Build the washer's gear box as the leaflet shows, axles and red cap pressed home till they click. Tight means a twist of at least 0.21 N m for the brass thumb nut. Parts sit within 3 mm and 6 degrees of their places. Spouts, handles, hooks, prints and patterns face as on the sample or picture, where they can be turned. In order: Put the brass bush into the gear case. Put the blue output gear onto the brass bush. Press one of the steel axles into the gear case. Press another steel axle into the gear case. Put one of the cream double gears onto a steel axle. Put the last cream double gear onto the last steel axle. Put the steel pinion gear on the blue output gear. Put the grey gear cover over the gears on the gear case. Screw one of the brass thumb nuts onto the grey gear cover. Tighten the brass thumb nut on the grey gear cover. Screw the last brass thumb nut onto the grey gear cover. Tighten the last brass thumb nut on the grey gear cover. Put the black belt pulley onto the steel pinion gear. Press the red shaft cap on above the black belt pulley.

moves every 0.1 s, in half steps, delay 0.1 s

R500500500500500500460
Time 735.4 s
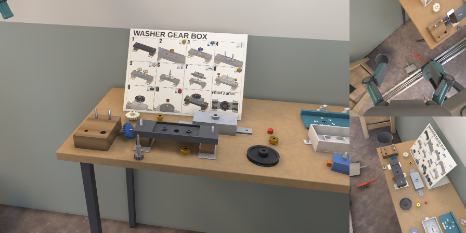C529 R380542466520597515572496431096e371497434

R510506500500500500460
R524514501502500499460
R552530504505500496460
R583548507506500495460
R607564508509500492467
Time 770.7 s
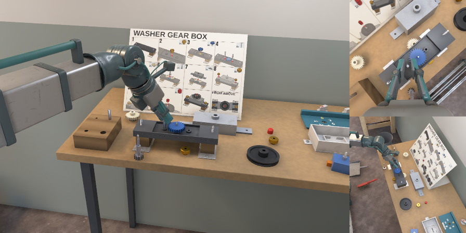C529 R494605442540584536568500426015e457558401

R470462501500498500500
R445464511500496500500
R414470524500490500500
R388478537501488502500
R372484542501486502500
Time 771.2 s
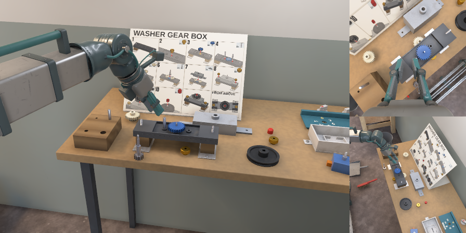C529 R484598444539584537570499428022e451553401

R364486545500484500500
R364486545500484500500
R370488543500484500500
R389496538500486500500
R413508532501490502500
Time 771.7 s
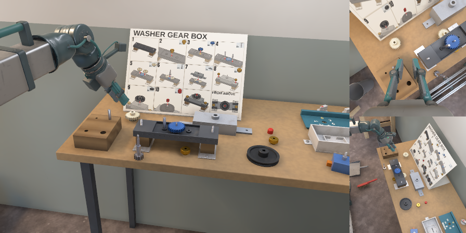C529 R458596453535584541577499436022e431550406

R445520524
R471526515501496502500
R489522509
R497512505500498500500
hold
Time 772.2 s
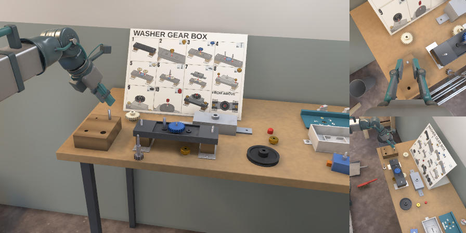C529 R449599457533584543579500439022e422553409

R500502500
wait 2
R501512502
R504524505
R505536506
R506540508
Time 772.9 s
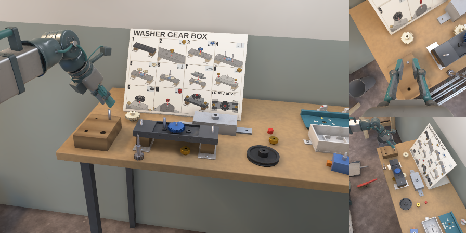C529 R449601457533584543579500439022e422554409

R506536508
R505532506
hold
R501510502
hold
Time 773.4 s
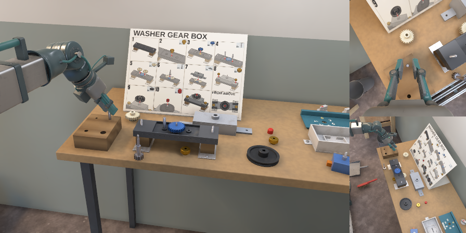C529 R450608458533584543579500439022e423560410

hold
hold
R500500500500500500477
hold
hold
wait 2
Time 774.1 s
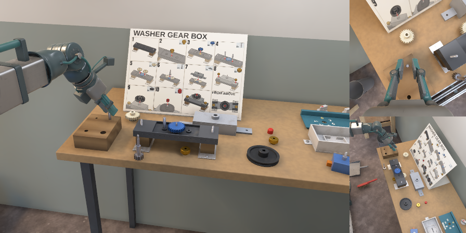C529 R450608458533584543579500439017e423560411

hold
hold
hold
hold
hold
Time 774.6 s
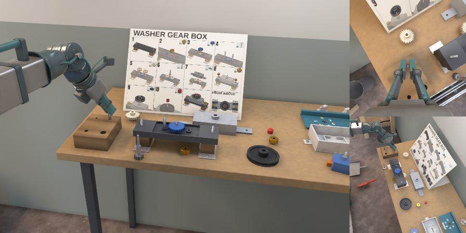C529 R450608458533584543579500439007e423560411

R500482500
R503462500
R509430498
R523408494500502500500
R551406484500506500500
R582416475500510500500
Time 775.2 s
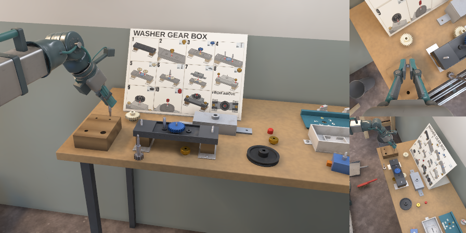C529 R452599458533584543579500439007e425553410

R613444465500514500500
R632468460500516500500
R643488454500516500500
R647496453500518500500
R647498453499518498500
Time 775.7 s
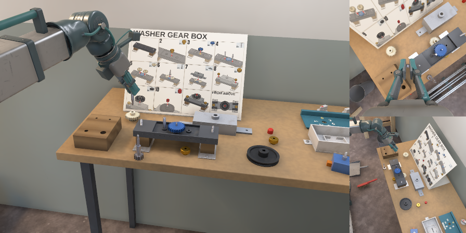C529 R473588452536584540574500432007e441544407

R647500453499518498500
R644506455499516498500
R635516457500516500500
R607538467500512500500
R575556475502510499500
